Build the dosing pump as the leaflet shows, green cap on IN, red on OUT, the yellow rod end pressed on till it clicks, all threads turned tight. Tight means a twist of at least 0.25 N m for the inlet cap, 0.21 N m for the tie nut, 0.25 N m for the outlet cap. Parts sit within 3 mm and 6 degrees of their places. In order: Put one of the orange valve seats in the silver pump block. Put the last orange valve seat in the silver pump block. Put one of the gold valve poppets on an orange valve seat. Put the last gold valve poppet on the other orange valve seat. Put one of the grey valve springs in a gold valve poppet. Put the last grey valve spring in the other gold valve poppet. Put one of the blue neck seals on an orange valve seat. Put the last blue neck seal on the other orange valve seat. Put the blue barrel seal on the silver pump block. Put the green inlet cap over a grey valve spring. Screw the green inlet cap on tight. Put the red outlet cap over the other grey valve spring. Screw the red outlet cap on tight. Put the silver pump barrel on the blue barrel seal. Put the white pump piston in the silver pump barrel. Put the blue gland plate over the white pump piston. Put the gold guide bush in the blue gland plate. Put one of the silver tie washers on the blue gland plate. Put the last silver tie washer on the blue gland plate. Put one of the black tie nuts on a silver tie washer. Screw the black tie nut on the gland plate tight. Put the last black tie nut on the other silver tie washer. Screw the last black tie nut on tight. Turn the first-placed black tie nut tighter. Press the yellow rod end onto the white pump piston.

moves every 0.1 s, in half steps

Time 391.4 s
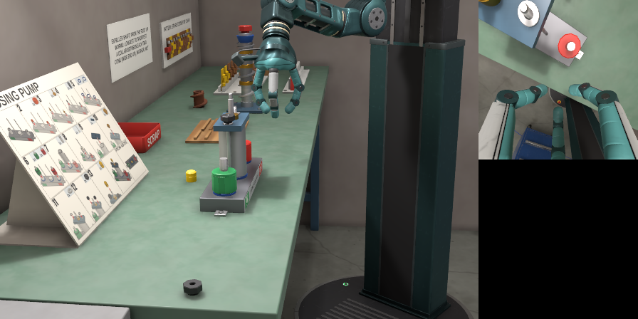C517 R523581610500600500515500599041t500471653i525514652m475514652e579536662

B500500576
B500500573
B500500567
B500500560
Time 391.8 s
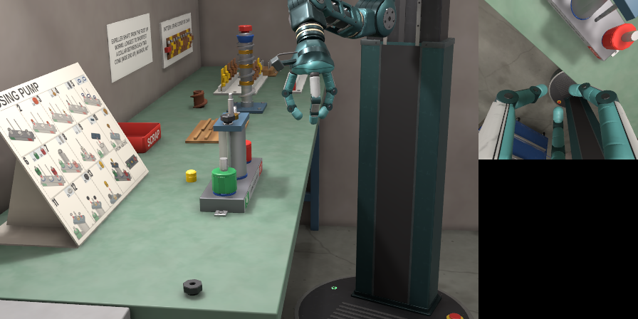C517 R540581594500600500493500600041t500471653i525514652m475514652e584536658

B500500551
B500500542
R498500501 B500500532
B500500521
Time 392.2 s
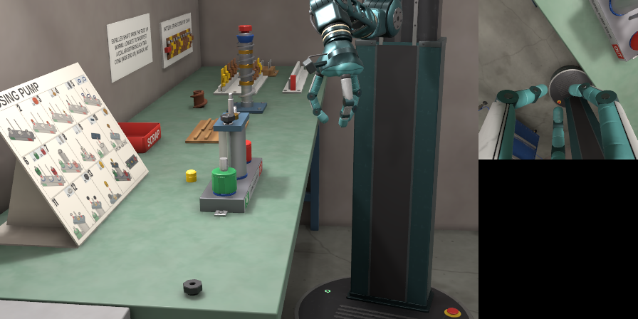C517 R553581587500600500480500598041t500471653i525514652m475514652e588536656

B500500510
R498500501 B503500503
B509500502
B517500504
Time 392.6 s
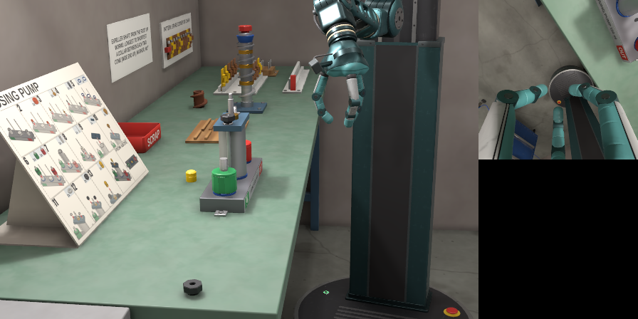C517 R554581585500600500478500597041t500471653i525514652m475514652e588536654

B526500507
B534500509
B541500511
B548501513
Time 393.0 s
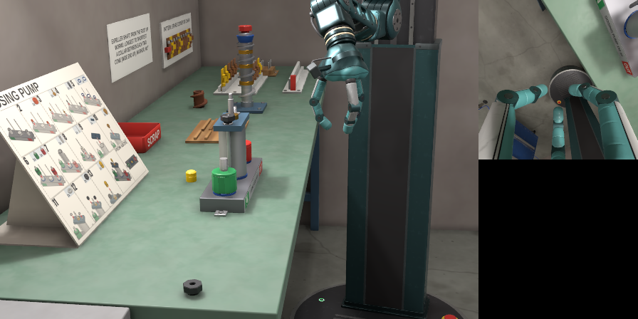C517 R551581571500600500475500597041t500471653i525514652m475514652e583536641

B554501514
R499500498 B559501514
B563501515
B566501517
